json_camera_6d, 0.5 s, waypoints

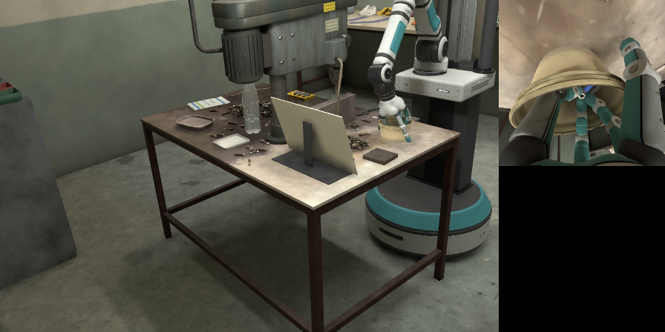R 589 -145 1813, 44 77 46, 83 -54 12, 6, tips 0 -12 146, 89 -29 145, 6 9 146, -6 9 145, -89 -29 145. Base. Camera 728, -9 -90 -42
{"arm": {"position": [0.589, -0.145, 1.813], "rotation": [-0.343, -0.328, 0.880, 0.830, -0.545, 0.121], "gripper": 0.006, "thumb": [0.000, -0.012, 0.146], "index": [0.089, -0.029, 0.145], "middle": [0.006, 0.009, 0.146], "ring": [-0.006, 0.009, 0.145], "little": [-0.089, -0.029, 0.145]}, "base": [0.000, 0.000, 0.000]}

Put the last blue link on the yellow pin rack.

{"arm": {"position": [0.564, -0.195, 1.781], "rotation": [-0.356, -0.367, 0.859, 0.930, -0.229, 0.288], "gripper": 0.000, "thumb": [0.000, -0.001, 0.139], "index": [0.089, -0.029, 0.146], "middle": [0.001, 0.000, 0.140], "ring": [-0.002, 0.002, 0.141], "little": [-0.089, -0.029, 0.145]}, "base": [0.000, 0.000, 0.000]}
